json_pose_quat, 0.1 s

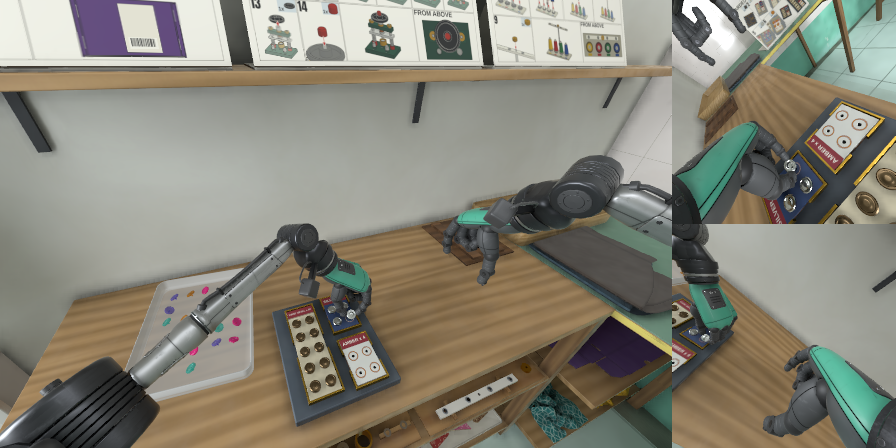R 491 -288 200, 0 -1 -100, 97 26 0, 49, tips 15 3 125, 15 91 125, 6 43 74, -10 40 66, -22 39 60. L 522 -89 48, 1 0 -100, 0 100 0, 8, tips 16 -31 124, 15 -63 125, 6 -44 72, -10 -41 64, -21 -40 58. Base. Head -6 26. Camera 145 -10 522, 83 -9 -54, -10 -99 1
{"right": {"position": [0.491, -0.288, 0.200], "rotation": [0.001, 0.608, 0.794, -0.003], "gripper": 0.049, "thumb": [0.015, 0.003, 0.125], "index": [0.015, 0.091, 0.125], "middle": [0.006, 0.043, 0.074], "ring": [-0.010, 0.040, 0.066], "little": [-0.022, 0.039, 0.060]}, "left": {"position": [0.522, -0.089, 0.048], "rotation": [0.003, 0.001, 1.000, -0.002], "gripper": 0.008, "thumb": [0.016, -0.031, 0.124], "index": [0.015, -0.063, 0.125], "middle": [0.006, -0.044, 0.072], "ring": [-0.010, -0.041, 0.064], "little": [-0.021, -0.040, 0.058]}, "base": [0.000, 0.000, 0.000], "head": [-0.105, 0.455]}

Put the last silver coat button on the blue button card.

{"right": {"position": [0.491, -0.288, 0.201], "gripper": 0.050, "middle": [0.006, 0.043, 0.073], "ring": [-0.010, 0.040, 0.065], "little": [-0.021, 0.039, 0.060]}, "left": {"position": [0.522, -0.089, 0.050], "rotation": [0.003, -0.121, 0.993, 0.003], "gripper": 0.006, "thumb": [0.016, -0.032, 0.124], "index": [0.015, -0.062, 0.126], "middle": [0.006, -0.043, 0.072]}}
